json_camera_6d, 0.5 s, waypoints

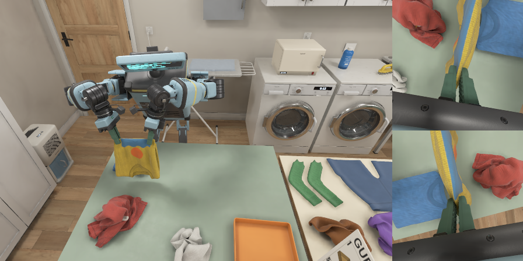R -333 42 944, 26 86 44, -6 47 -88, 6. L -194 45 935, -25 85 47, 6 -47 88, 7. Base. Camera 869, -1 -78 -62
{"right": {"position": [-0.333, 0.042, 0.944], "rotation": [0.964, -0.201, -0.175, -0.062, 0.469, -0.881], "gripper": 0.006}, "left": {"position": [-0.194, 0.045, 0.935], "rotation": [-0.967, -0.246, -0.064, 0.060, -0.466, 0.883], "gripper": 0.007}, "base": [0.000, 0.000, 0.000]}

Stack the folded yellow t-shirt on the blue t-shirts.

{"right": {"position": [-0.333, 0.042, 0.944], "rotation": [0.964, -0.202, -0.172, -0.058, 0.469, -0.881], "gripper": 0.000}, "left": {"position": [-0.194, 0.045, 0.935], "rotation": [-0.967, -0.246, -0.066, 0.058, -0.466, 0.883], "gripper": 0.006}, "base": [-0.005, -0.055, 0.002]}
